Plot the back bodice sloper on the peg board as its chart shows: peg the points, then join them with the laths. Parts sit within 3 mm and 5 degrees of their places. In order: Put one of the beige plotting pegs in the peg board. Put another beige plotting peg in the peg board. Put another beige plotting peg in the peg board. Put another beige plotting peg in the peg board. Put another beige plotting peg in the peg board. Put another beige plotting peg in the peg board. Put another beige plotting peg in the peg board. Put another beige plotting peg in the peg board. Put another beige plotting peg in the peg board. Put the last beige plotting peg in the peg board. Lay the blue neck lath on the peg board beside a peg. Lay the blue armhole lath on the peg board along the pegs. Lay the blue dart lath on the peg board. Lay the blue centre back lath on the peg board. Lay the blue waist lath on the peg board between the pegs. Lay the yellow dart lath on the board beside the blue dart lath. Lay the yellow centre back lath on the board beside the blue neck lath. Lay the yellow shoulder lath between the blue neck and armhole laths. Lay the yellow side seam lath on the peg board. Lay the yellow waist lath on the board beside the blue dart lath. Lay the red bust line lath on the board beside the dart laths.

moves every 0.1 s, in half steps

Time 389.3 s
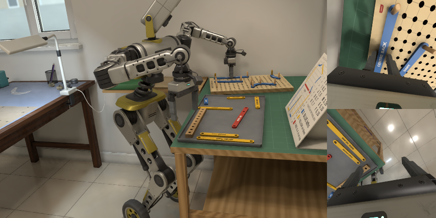C519 R513602515500600500433500426110e444564531 L598630742500600500490500401030e532553760

L498438478500508500500e487490500
L497438459500514500500e496490498
L496462430500524500500e513496497
L493488404500534500500e530502496
L492500394501538502500e546508493
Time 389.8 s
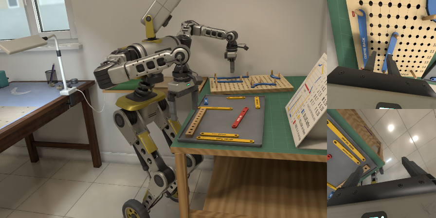C519 R512602515500600500433500426110e444564531 L597620724501600500468500405030e534552759

L492502394500538500500
L491500393498538501500
L489500394498538501500
L491502396500538500500
L489500394500538500500
